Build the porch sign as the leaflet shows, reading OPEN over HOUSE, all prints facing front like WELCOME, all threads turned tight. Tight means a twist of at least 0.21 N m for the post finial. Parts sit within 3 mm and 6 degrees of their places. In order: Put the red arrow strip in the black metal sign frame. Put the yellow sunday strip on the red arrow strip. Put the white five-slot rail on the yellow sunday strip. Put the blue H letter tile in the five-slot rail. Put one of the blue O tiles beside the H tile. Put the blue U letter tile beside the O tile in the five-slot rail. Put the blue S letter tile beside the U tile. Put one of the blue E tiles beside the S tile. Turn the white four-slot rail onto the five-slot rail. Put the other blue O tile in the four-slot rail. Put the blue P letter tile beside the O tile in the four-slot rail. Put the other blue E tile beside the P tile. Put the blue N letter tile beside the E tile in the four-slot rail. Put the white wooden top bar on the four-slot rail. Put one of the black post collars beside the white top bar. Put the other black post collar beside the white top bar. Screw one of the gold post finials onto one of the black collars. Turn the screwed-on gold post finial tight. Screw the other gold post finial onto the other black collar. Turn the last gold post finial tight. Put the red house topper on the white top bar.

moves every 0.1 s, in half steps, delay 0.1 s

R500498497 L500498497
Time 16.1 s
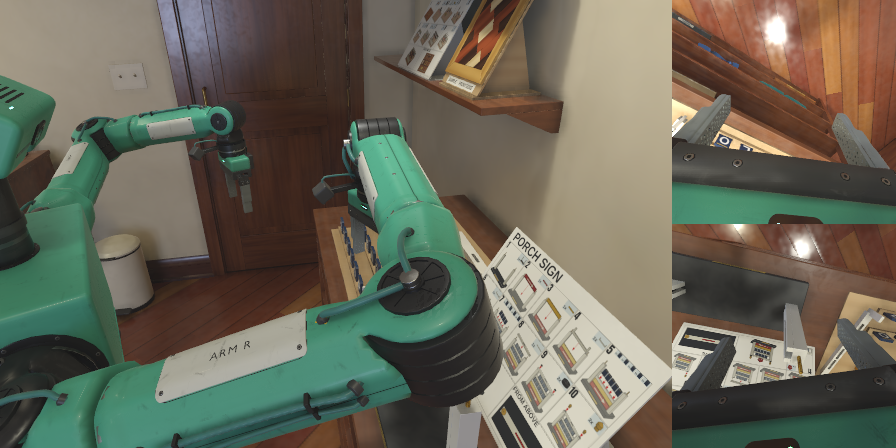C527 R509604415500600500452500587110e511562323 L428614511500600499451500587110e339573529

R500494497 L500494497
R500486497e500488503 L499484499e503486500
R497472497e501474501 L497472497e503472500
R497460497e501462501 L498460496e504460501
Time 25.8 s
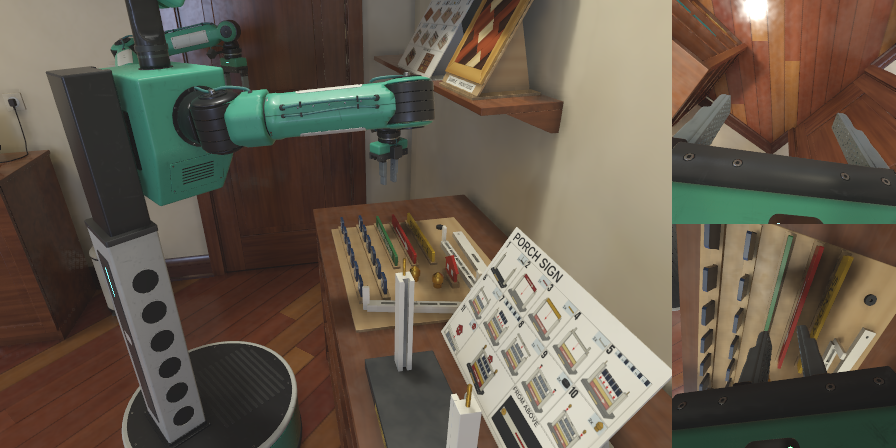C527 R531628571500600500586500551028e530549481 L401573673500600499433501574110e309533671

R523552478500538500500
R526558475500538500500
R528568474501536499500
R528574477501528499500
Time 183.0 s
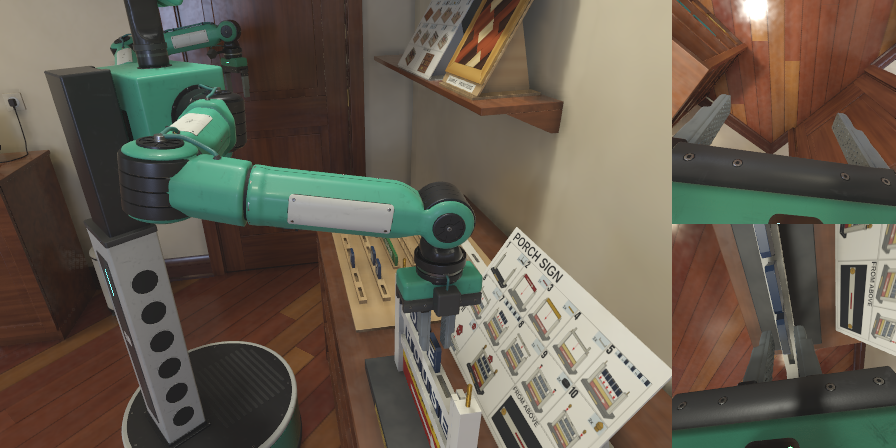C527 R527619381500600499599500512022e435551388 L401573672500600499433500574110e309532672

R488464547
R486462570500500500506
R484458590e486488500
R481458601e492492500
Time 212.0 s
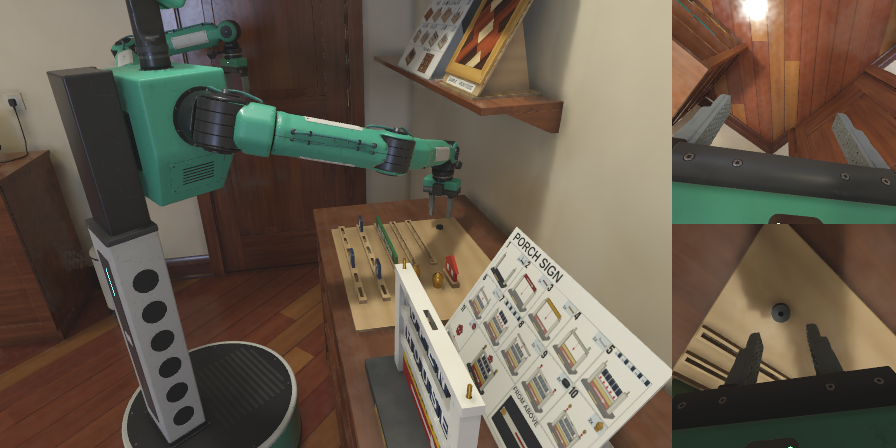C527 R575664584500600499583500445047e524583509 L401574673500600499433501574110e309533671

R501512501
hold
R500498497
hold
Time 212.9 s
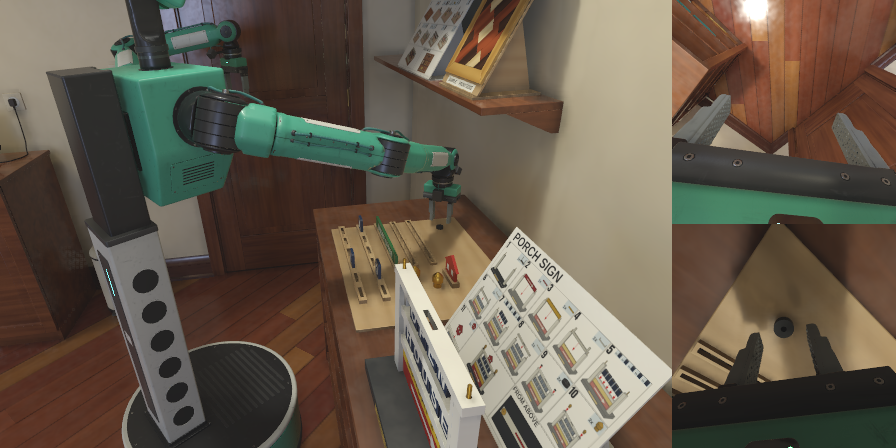C527 R576670585500600499584500445047e522586514 L401573673500600499433501574110e309533671

R497524497
R499516499
R500508497
hold
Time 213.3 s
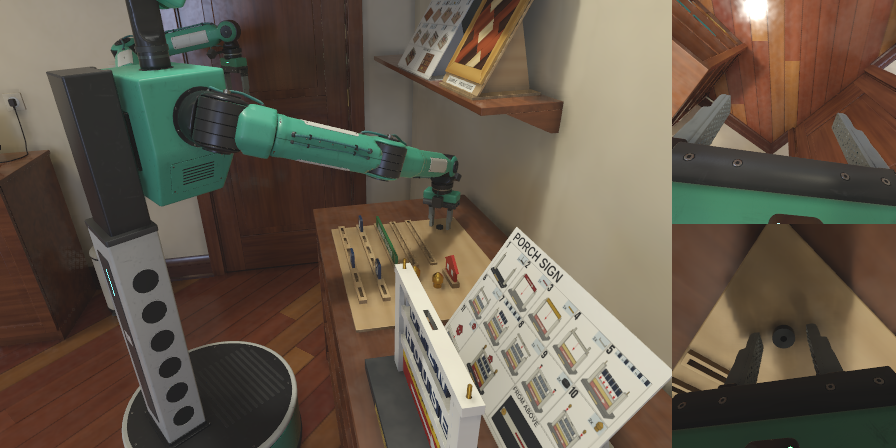C527 R576675585500600499584500445047e520589517 L401573673500600499433501574110e309533671

hold
R497498497500500500460
R497498497500500500460
R497498497500500500461
hold
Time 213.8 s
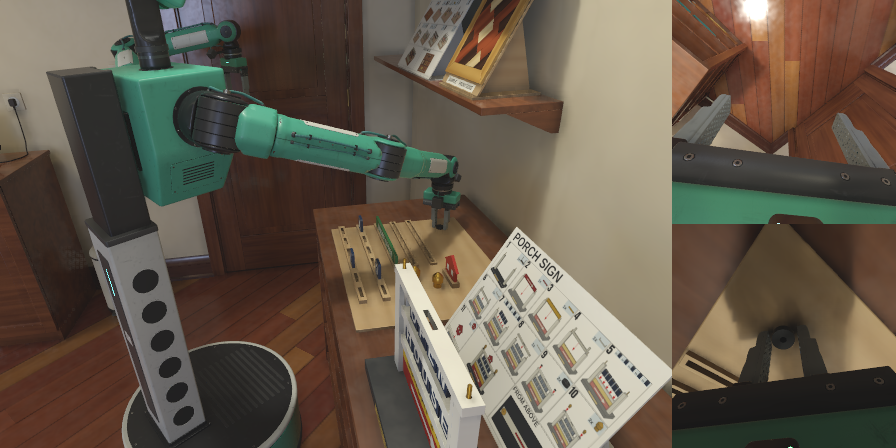C527 R575676585500600499584500445023e520589517 L401573673500600499433501574110e309533671

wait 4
R500498497
hold
R498498496
hold
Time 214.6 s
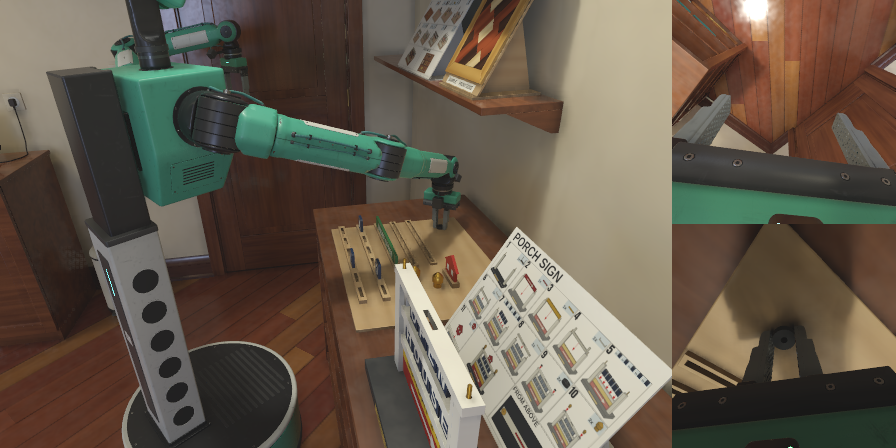C527 R576676585500600499584500445023e520589517 L401573673500600499433501574110e309533671

hold
R498486493
R497476486
R492470465
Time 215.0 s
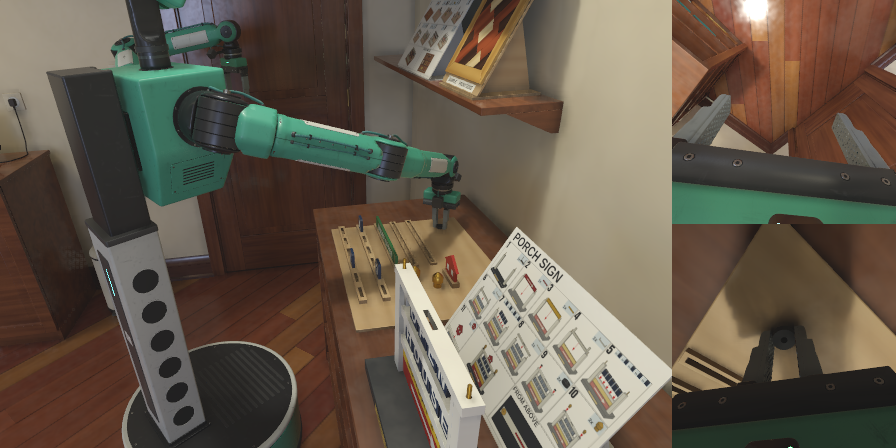C527 R576674584500600499584499445023e520589516 L401574673500600499433501574110e309533671

R486470442
R484464418
R480460401501502501500
R479458394
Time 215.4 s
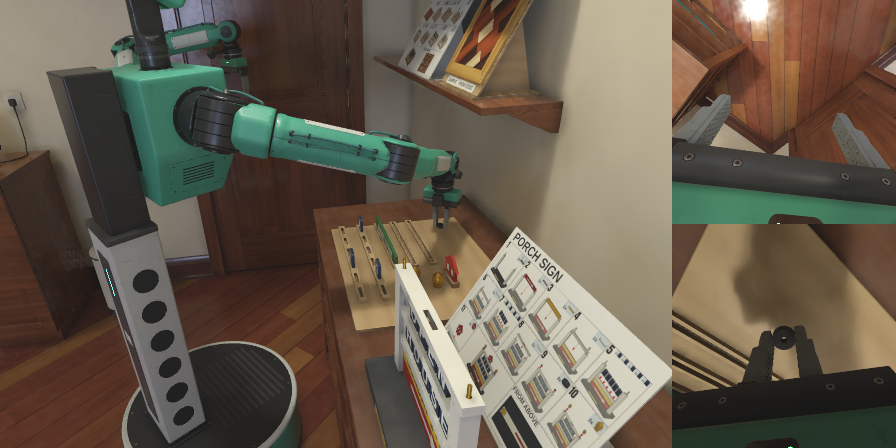C527 R573668571501600499584499445023e525585499 L401573673500600499433501574110e309533671

R477458393
R477458393
R477460393e490464397
R477460393
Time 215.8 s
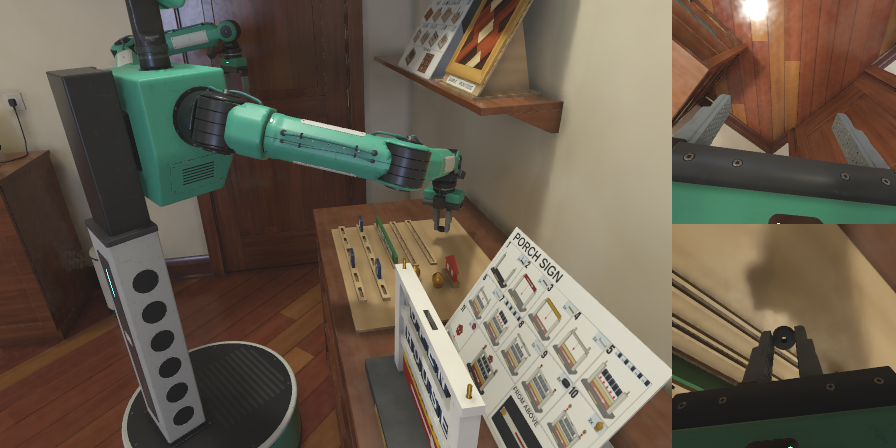C527 R569659549501600500583499444023e526579473 L401573673500600499433501574110e309533671

R479458394499502501500
R480458393
R480458393
R480458393501502501500
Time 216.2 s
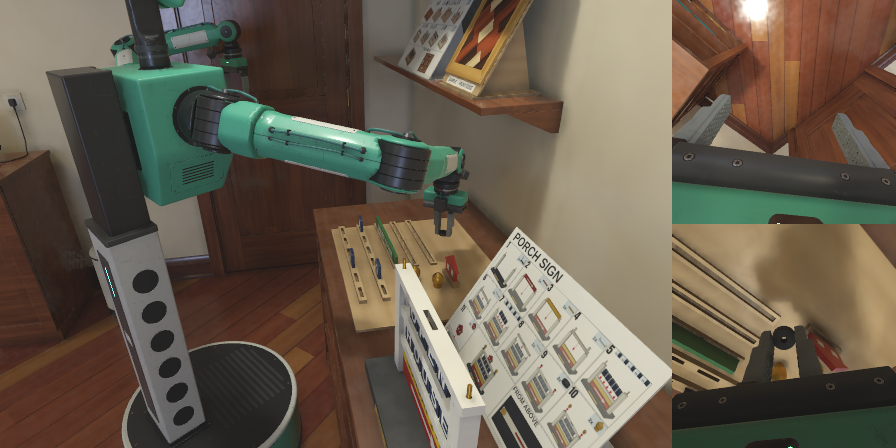C527 R565651527501600499583499444023e522571451 L401573672500600499433501574110e309533671

R479460394
R480460396
R482460394499502501500
R482460394
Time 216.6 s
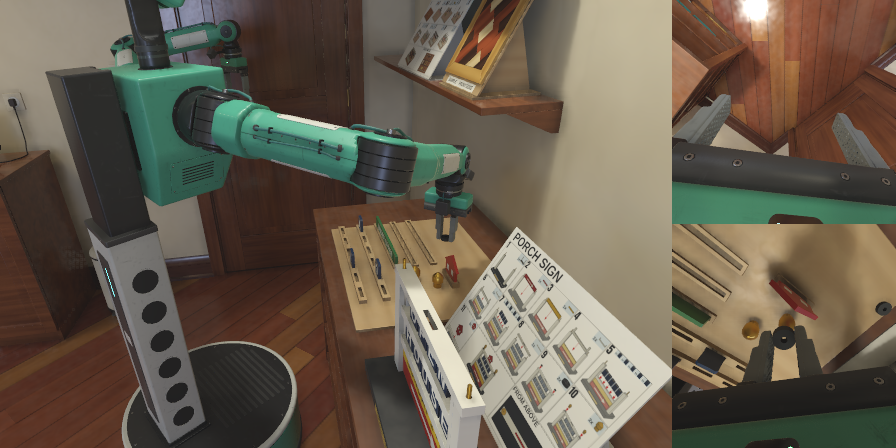C527 R561643505501600500582500443023e512564432 L401573672500600499433501574110e309533671

R480460393
R480462393500502500500
R479462394
R479464394
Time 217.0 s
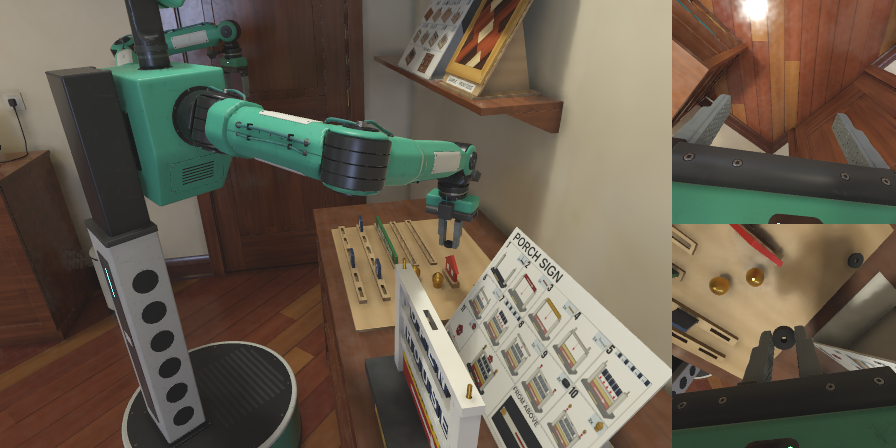C527 R557635482500600500581500442023e499556416 L401573672500600499433500574110e309533671

R477464393499502501500e432478447
R477466393e428480451
R477466393500502500500
R477466393
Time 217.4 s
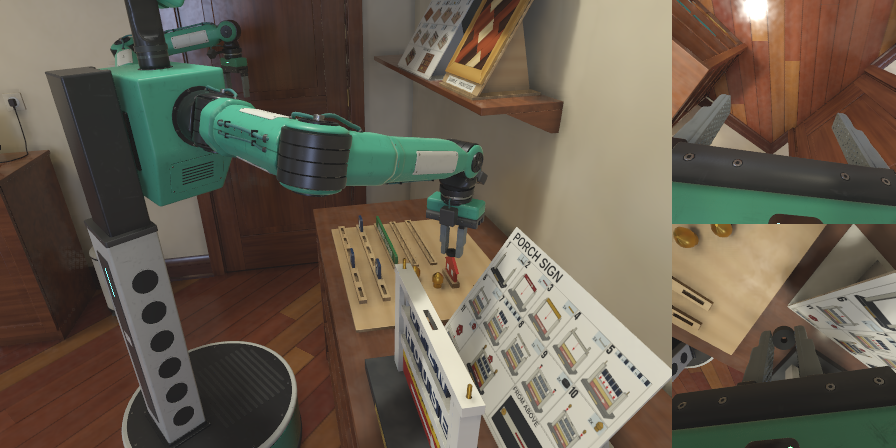C527 R553627460500600500581500441023e484551404 L401573672500600499433500574110e309533671

R477466393500502500500
R477466393
R477466393e436486475
R477468393499502499500e440490479
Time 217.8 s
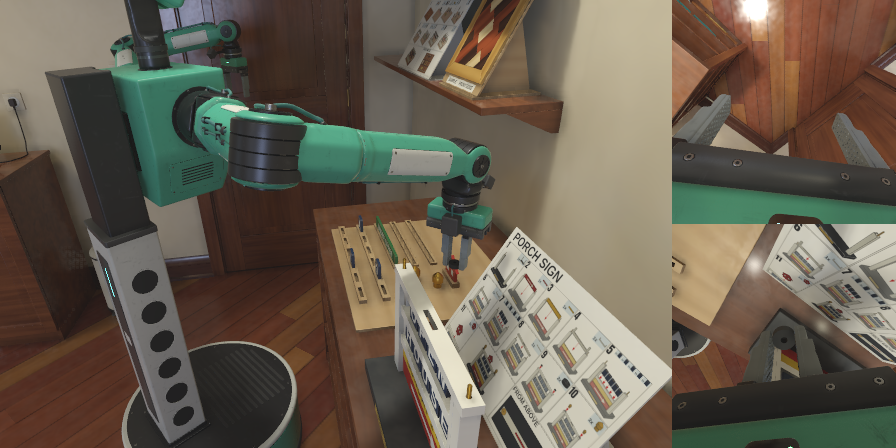C527 R548621437500600500580500440023e469545397 L401573672500600499433500574110e309533671

R477468393e443492482
R475468393499502501500
R475468393
R476468392
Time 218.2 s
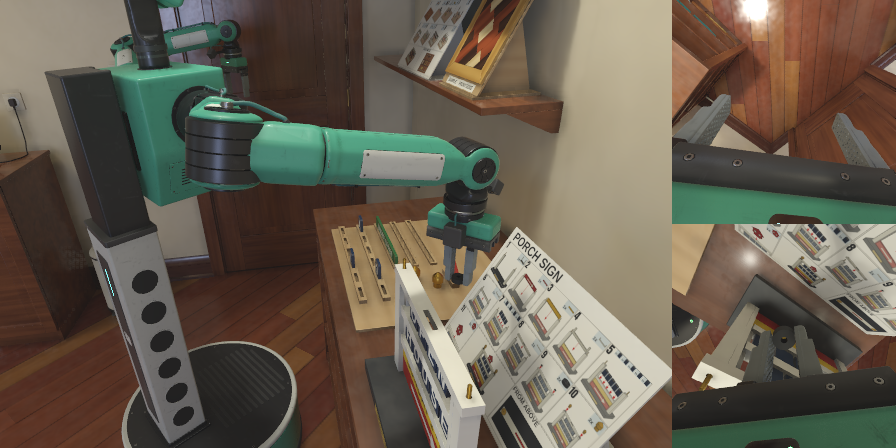C527 R544614414500600499579500439023e456543393 L401573672500600499433500574110e309532671

R477466393e460496493
R476468395499502499500e464498494
R475468393e472498495
R475468393e479498496
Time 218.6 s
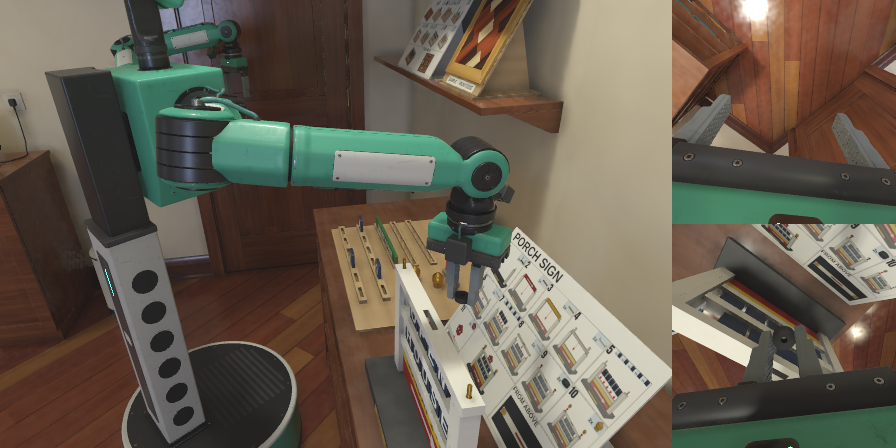C527 R539608392500600499579500439023e448541391 L401573672500600499433500574110e309533671

R475468393
R476470392500502500500
R475470393
R478472399
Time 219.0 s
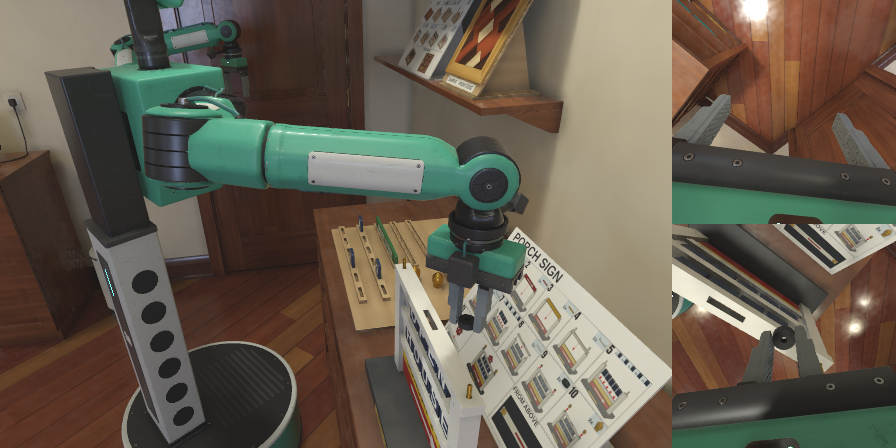C527 R534601369500600500578500438023e444540390 L401573672500600499433500574110e309533671

R478476407
R483482428e513506501
R487492449
R492508473
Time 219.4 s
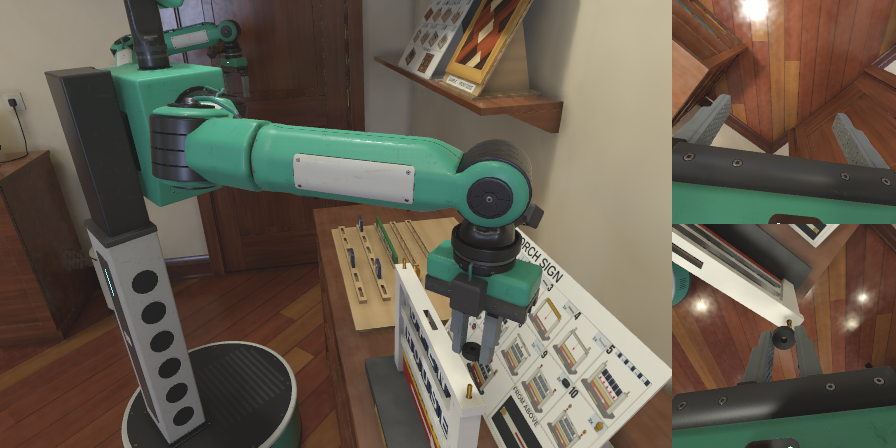C527 R531597351500600500578500438023e447540391 L401573672500600499433500574110e310533672

R496520493
R497516500
hold
hold
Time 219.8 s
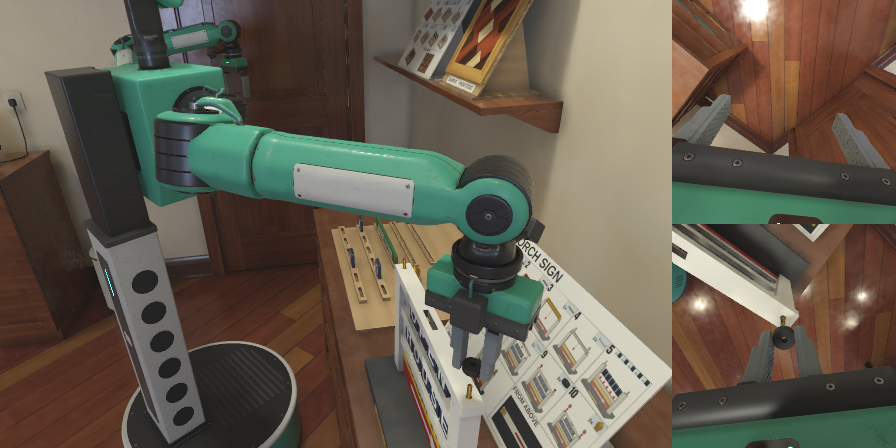C527 R530601349500600500578500438023e447542391 L401573672500600499433500574110e310533672

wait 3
R494498503
hold
R496496502
hold
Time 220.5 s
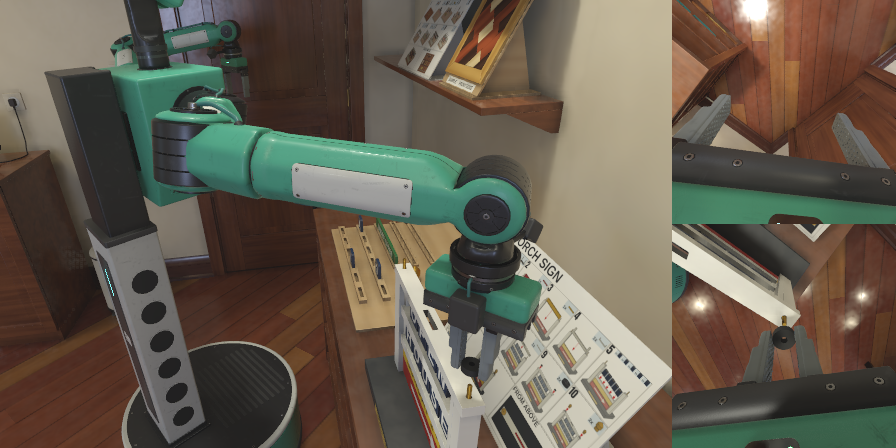C527 R530601349500600500578500438023e447542391 L401573672500600499433500574110e310533672

hold
hold
R497502500
R497508500
R500510500
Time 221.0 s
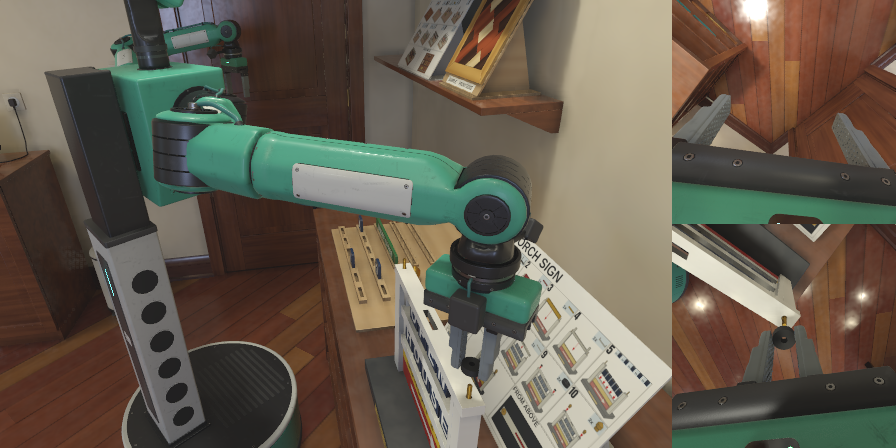C527 R530601349500600500578500438023e447542391 L401573672500600499433500574110e310532672

R500508500
R497508500
R496508499
R496508499
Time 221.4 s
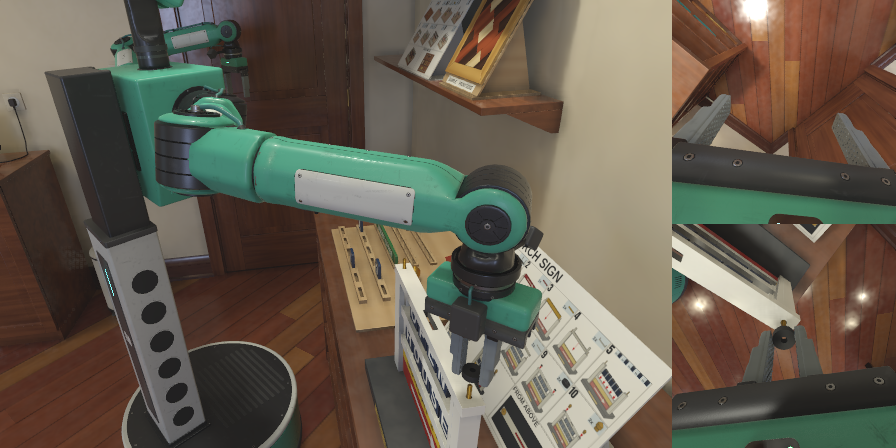C527 R530603350500600500578500438023e447543391 L401573672500600499433500574110e310533672

R497508500
R497508500
R497508500
R497508500
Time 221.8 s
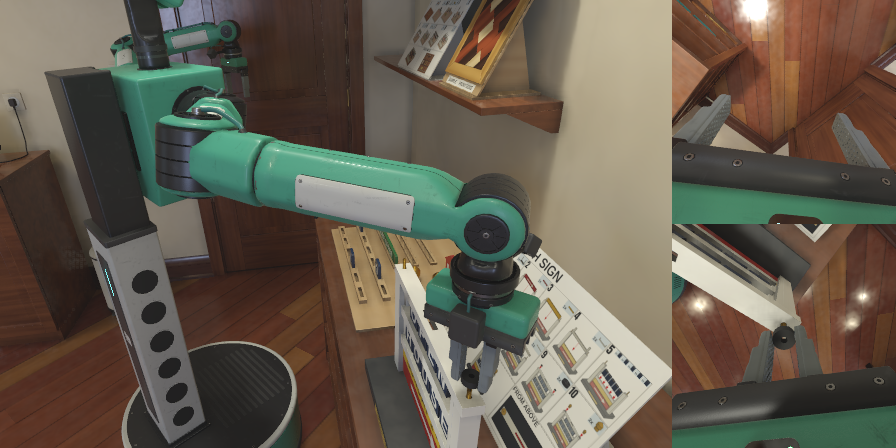C527 R530606349500600500578500438023e447543391 L401573672500600499433500574110e310533672

R497508500
R497508500
R497508500
R497508500
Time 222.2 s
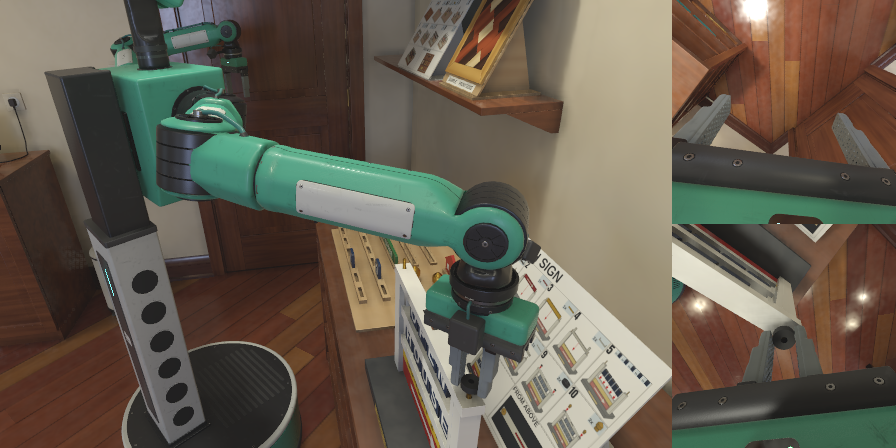C527 R530608349500600500578500438023e448544390 L401573672500600499433500574110e310533672

R497508500
R497508500
R497508500
R497510500
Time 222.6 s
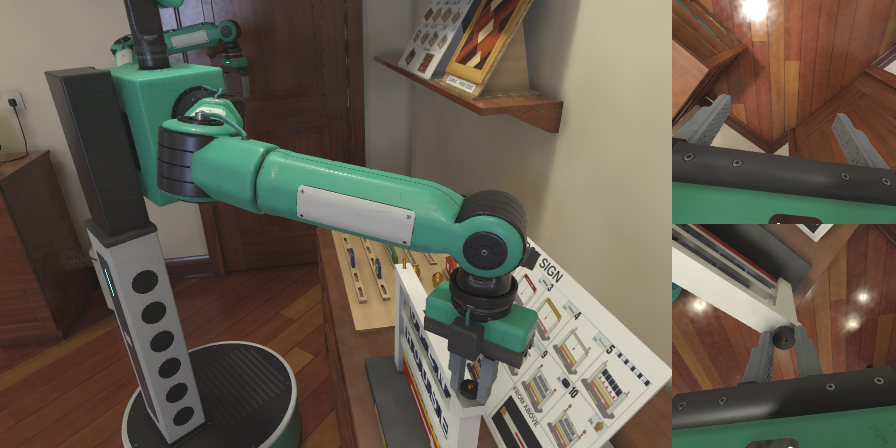C527 R530610349500600500578500438023e448545390 L401573672500600499433500574110e310533672

R496508499
R497504500
hold
hold
R497498500500500500515
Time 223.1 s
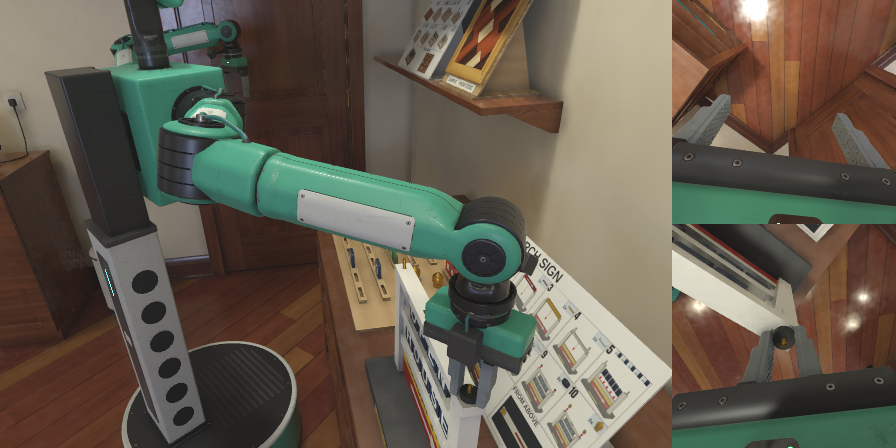C527 R530612349500600499578500438023e448546390 L401573672500600499433500574110e310532672

hold
hold
hold
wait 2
R497482500e494504500
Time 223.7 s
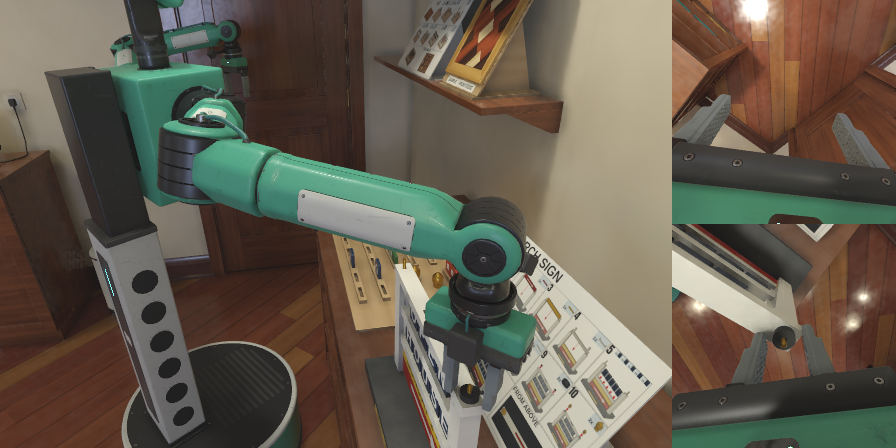C527 R530612350500600499578500438038e448546390 L401573672500600499433500574110e310533672

R497466500e494498500
R500460508e500488500
R508466521
R518472545500498500500
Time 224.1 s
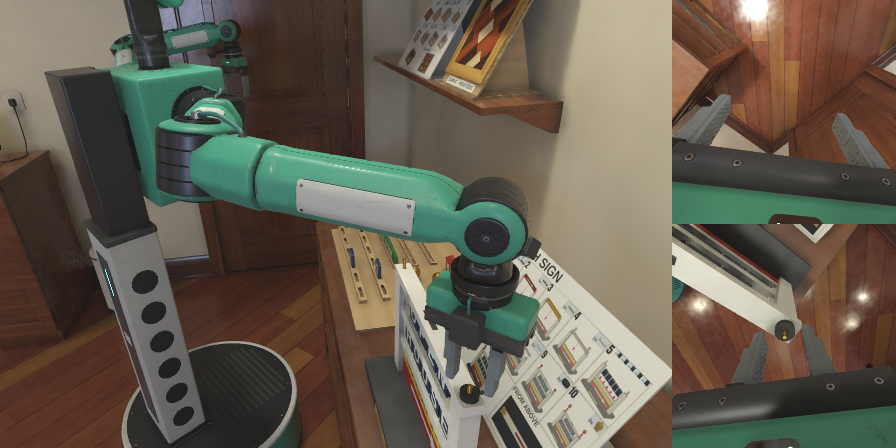C527 R531606351500600500578500438038e447545390 L401573672500600499433500574110e310532672

R527476567500496500508
R531480587499492501500
R532482600497490503500e507490504
R530486605496488502500
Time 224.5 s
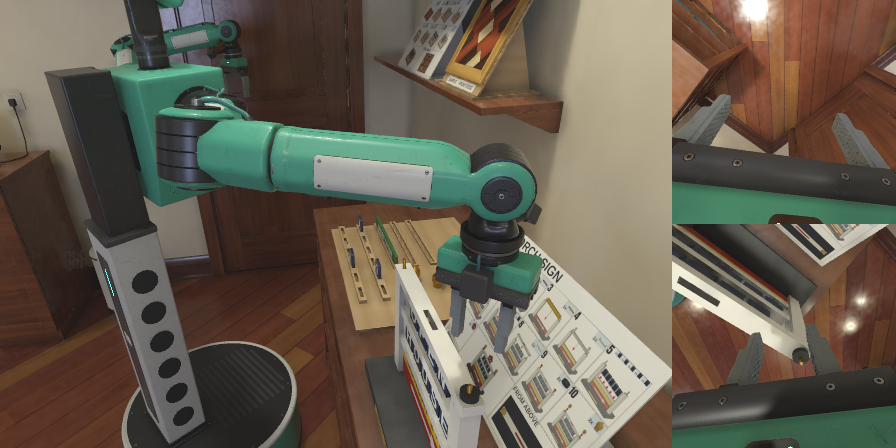C527 R537601366499600498581500441046e448541391 L401573672500600499433500574110e310533672

R528490607496486502500
R525496607497484503500
R524500608497484503500
R523504607497484503500e530506506
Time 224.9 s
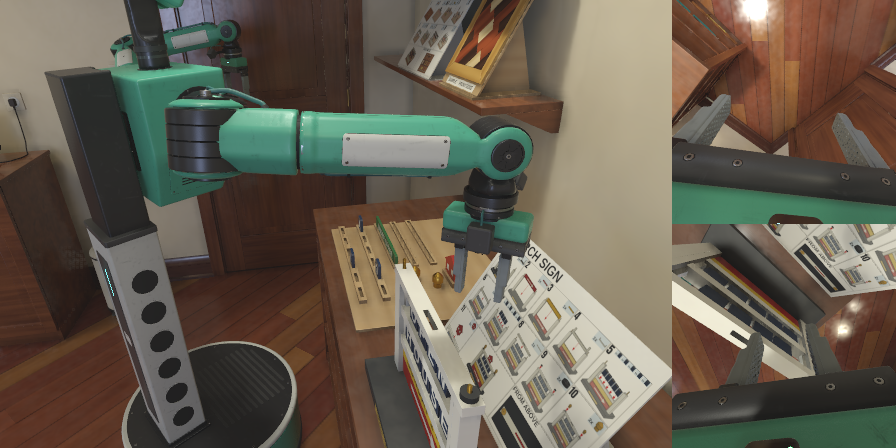C527 R543600388497600495586500450046e452539392 L401573672500600499433500574110e310533672

R521506606496482502500
R521508608496482502500
R520512607494482503500
R520518607494480503500
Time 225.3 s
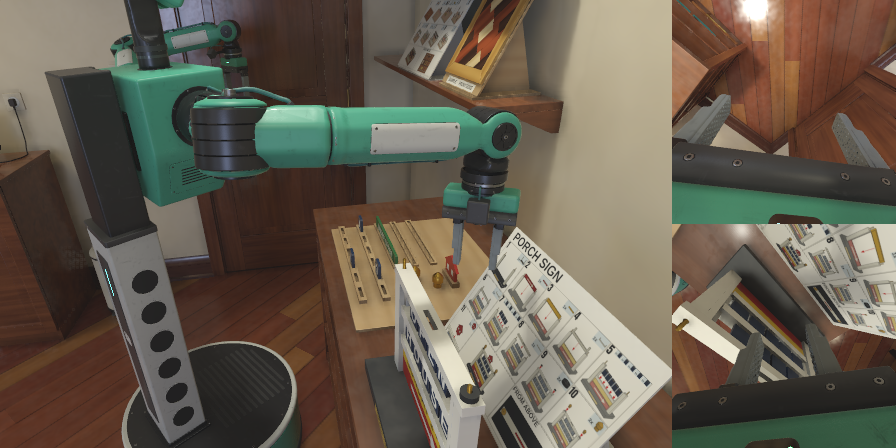C527 R548602411497599490592499461046e459539394 L401573672500600499433500574110e309533671

R520522604496480502500e557518518
R521524603496480502500e564528522
R522528601496480502500
R524534600494480500500
